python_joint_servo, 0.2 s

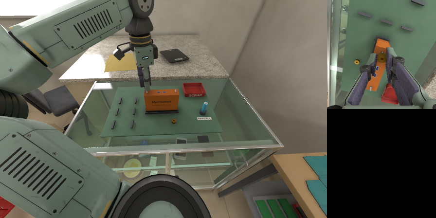R joints -69 118 66 105 56 103 -153, 630 45 159, 0 0 -100, 96 29 0, 18. Torso joints 572. Base. Head -3 47. Camera 236 -4 434, 69 -3 -73, -5 -100 0
arm.servo_j([-1.197, 2.066, 1.155, 1.831, 0.972, 1.790, -2.671])
arm.gripper.move(0.018)
torso.move(0.572)
base.move(0.000, 0.000, 0.000)
head.move(-0.045, 0.813)

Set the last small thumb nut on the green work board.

arm.servo_j([-1.188, 2.016, 1.090, 1.852, 0.986, 1.852, -2.409])
arm.gripper.move(0.015)
head.move(-0.046, 0.811)
